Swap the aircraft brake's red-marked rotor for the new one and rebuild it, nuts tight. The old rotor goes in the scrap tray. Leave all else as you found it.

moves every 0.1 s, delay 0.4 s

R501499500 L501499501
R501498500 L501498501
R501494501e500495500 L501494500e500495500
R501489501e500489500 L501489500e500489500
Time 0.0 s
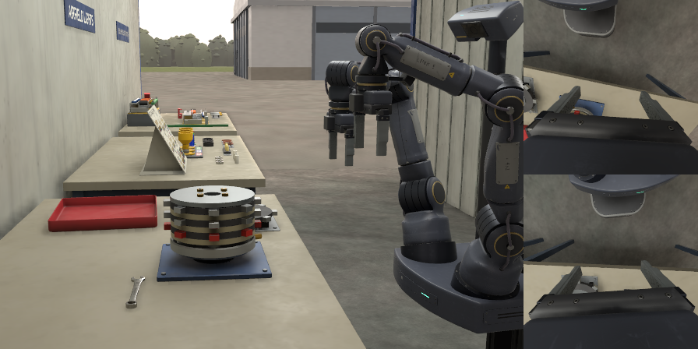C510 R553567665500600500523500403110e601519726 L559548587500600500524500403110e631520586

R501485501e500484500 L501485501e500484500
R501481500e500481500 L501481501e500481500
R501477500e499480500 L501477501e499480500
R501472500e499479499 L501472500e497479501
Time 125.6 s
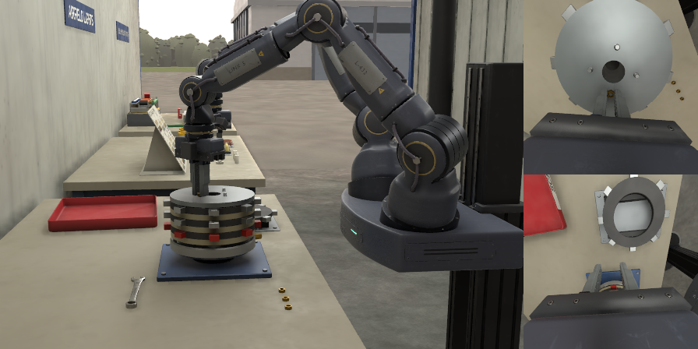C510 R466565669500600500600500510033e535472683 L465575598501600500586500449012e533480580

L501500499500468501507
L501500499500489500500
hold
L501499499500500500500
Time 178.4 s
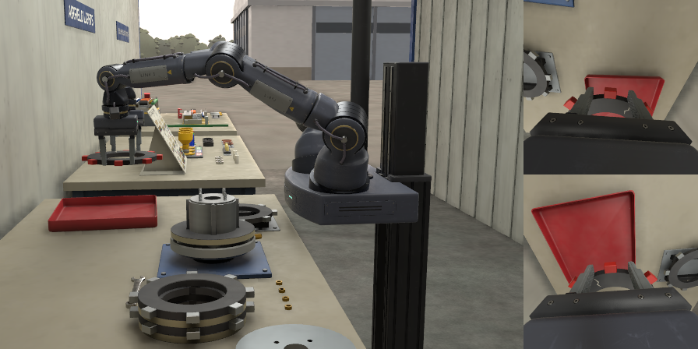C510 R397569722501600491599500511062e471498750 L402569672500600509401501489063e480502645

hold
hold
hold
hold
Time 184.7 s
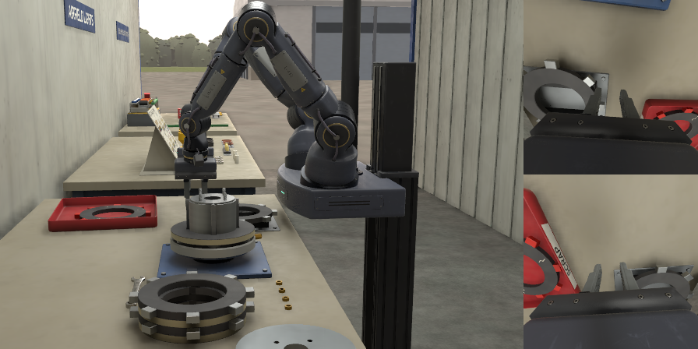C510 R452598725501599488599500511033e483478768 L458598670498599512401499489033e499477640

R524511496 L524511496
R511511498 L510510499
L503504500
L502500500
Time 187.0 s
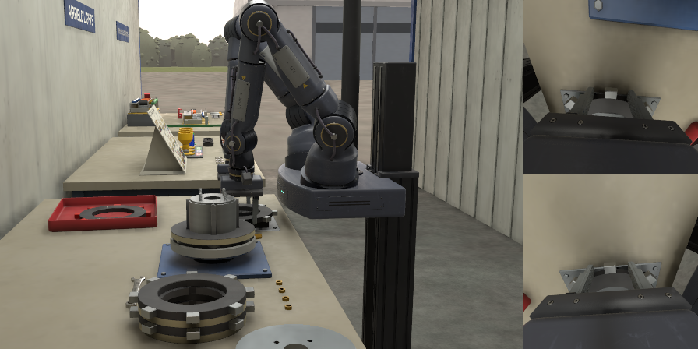C510 R481610717502599489600499510062e486477746 L486610667499599511401500489062e499475645

R498483488 L495483511
R493473488 L490474510
R487466488 L484467511
R479462491 L476463514
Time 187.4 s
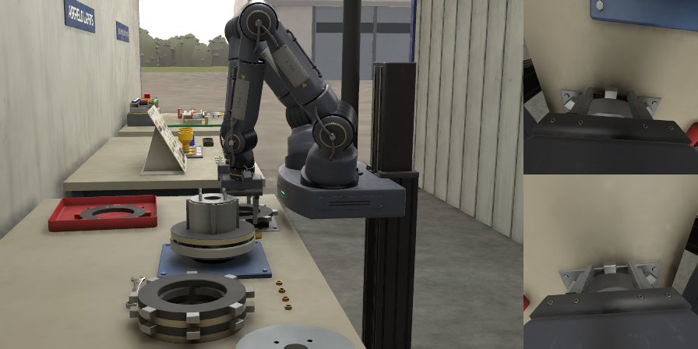C510 R481610717502600492599499510062e487477744 L487609667500600509401501489062e499475648

R473462495 L470464518
R467466501 L464467523
R463470505 L461471528
R461473507 L458473530
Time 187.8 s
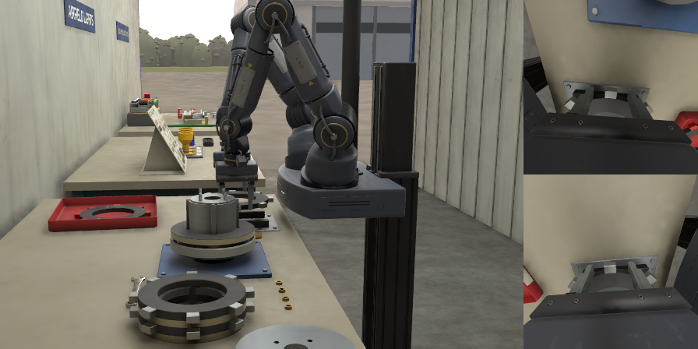C510 R477598718502600492600499510062e491472755 L482598667500600508401501489063e509470642

R461475508 L458474531e487504510
R462475508 L459475531
R462474508 L459475531
R463475508 L460475530
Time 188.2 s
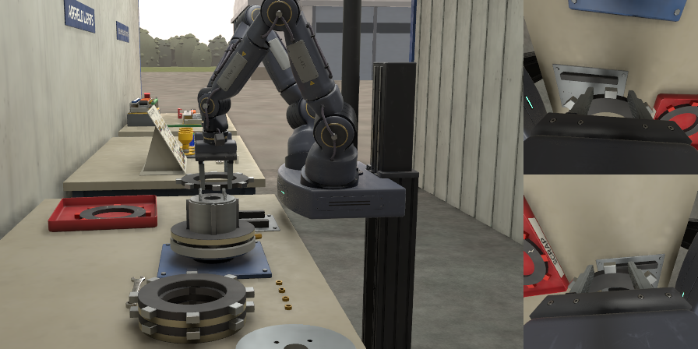C510 R462585723502600492599499510062e494470769 L467585673500600508401501489063e513468640

R466477507 L463476530
R473481504 L470480527
R483486499 L479485521
R493491493 L489490516
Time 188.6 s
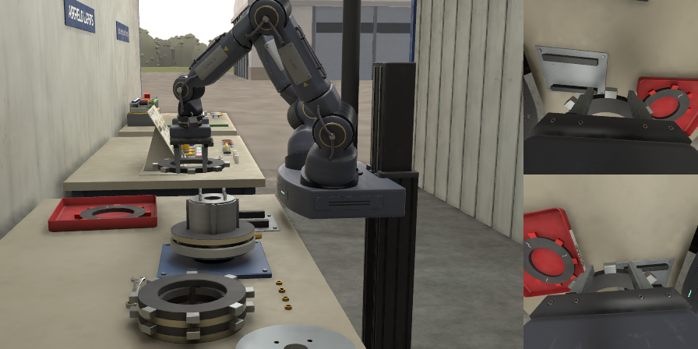C510 R444575732502600491599499510062e494471776 L449575681500600508401501489063e506470645

R500495490
L500496512
hold
hold
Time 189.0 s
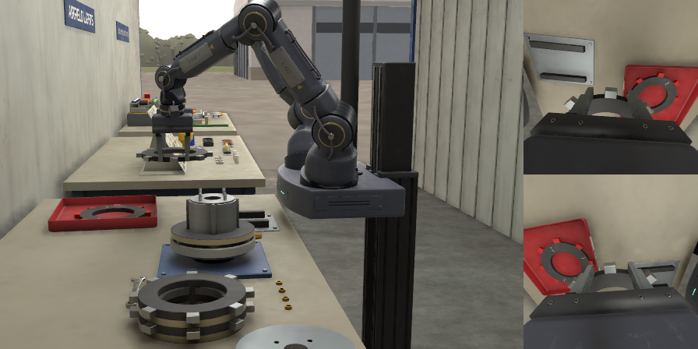C510 R432569737502600491600499510062e492473778 L438569687500600508401501489063e500474650

B499505500
B497512500
B495521499
B493530499
B492539499
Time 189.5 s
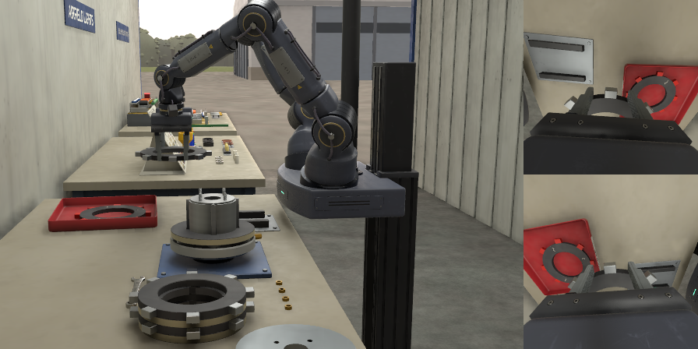C510 R432569738501600491600499510062e491473778 L437569687500600508401501489063e500474650

R503497487 B490545500
B489551500
B487557499
B486561498
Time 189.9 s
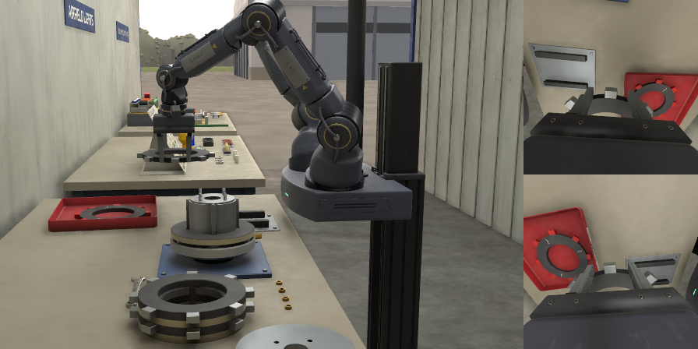C510 R436569728501600491600499510062e495473770 L441569677500600508401501489063e503474642

B486564499
B485566499
B485567499
B485566499
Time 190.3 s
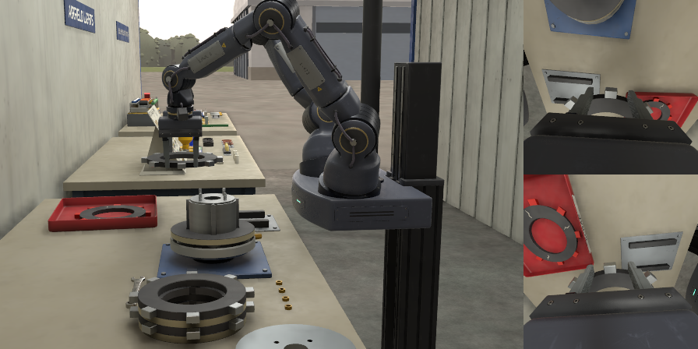C510 R444569705501600491600499510062e502473748 L449569655500600509401501490063e510474620

B486565499
B486562499
B487558499
B488553499
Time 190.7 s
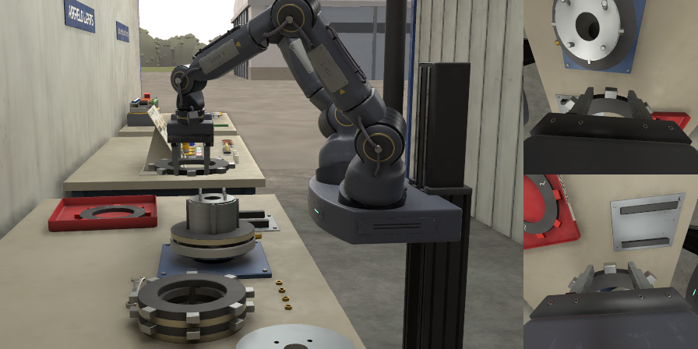C510 R453569677501600491600499509062e512473720 L458569626500600509401501490063e519474592

B489549499
B491542499
B493534500
B494525500
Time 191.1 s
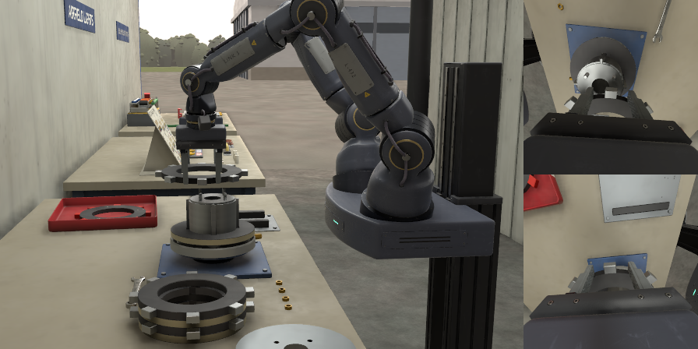C510 R462568651501600491600500509062e521473694 L467569601500600509400500490063e528474566

B496516500
B498508500
hold
hold
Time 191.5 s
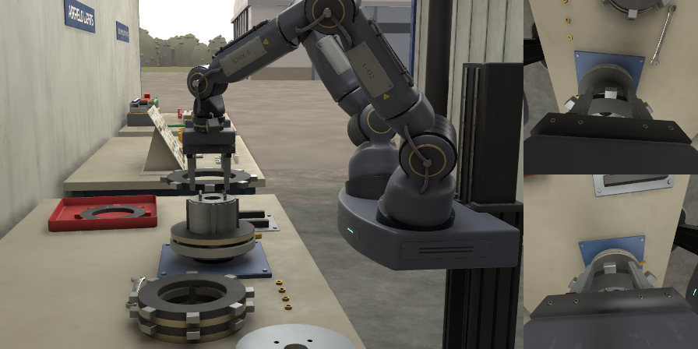C510 R468568634501600491600499509062e527473676 L472569584500600509400501490063e533474547

hold
hold
hold
hold
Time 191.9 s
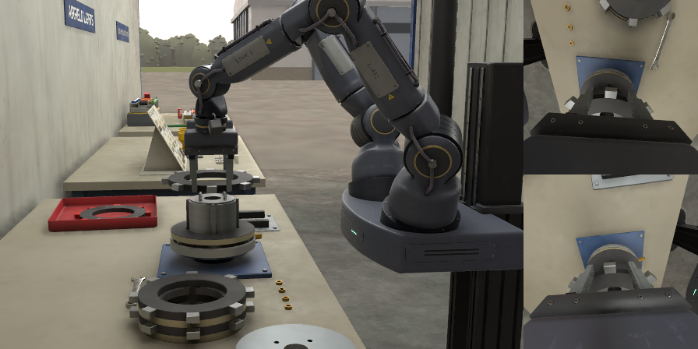C510 R469569632501600491600499509062e528473671 L473569581500600509400501490063e535474543

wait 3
R503498489 L501497511
R505504488496499500500 L503503510
R506511487 L504510510504499501500
R505514487 L504514510
R504514487496499500500 L502514510
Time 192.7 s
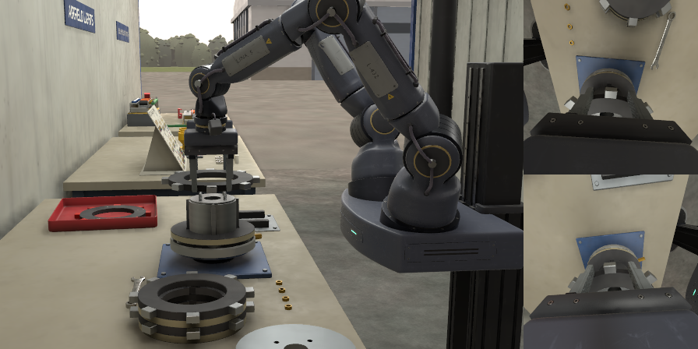C510 R469569632501600491600499509062e528473671 L473569581500600509400501490063e535474543

R503511488 L501510511
R503507488 L501506511
R503504488 L501504511
R503503488 L501502511
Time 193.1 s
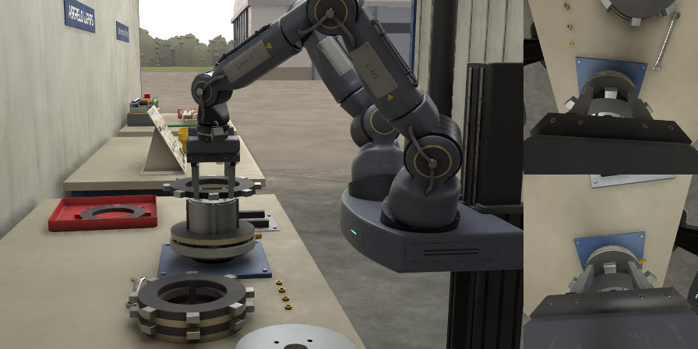C510 R469573631501600491600500509062e527474671 L474574581500600509401501490063e534475543

R503501489 L500500511
hold
hold
hold
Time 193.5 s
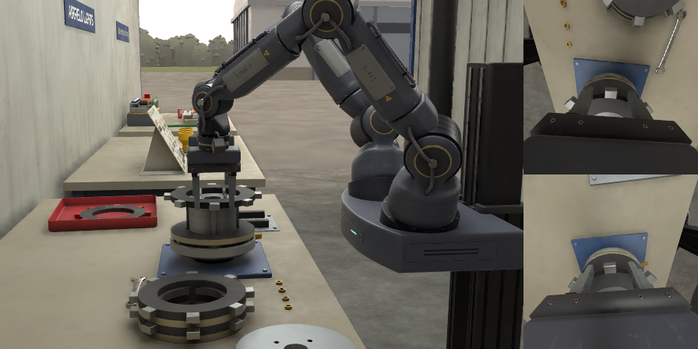C510 R469578631501600491600500510062e524476670 L475578581500600509401500489063e532476544

R503507488 L500505511
R503516488 L500515511
R503521489 L500521511
R503521489 L500521512
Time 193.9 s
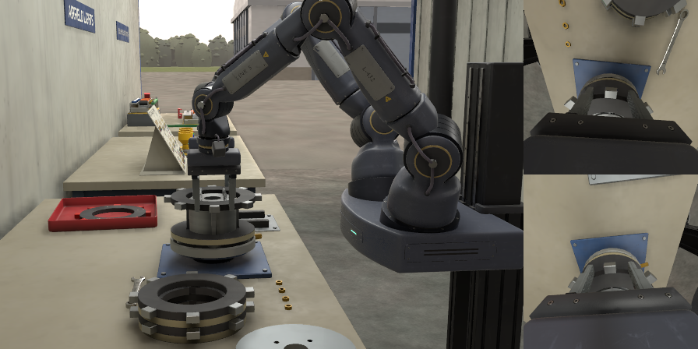C510 R470579631501600491600500510062e524476670 L475579581500600509401501490063e532476544

R503521489 L501520512
R503519489 L501517511
R503514488 L500513511
R503509488 L500508511
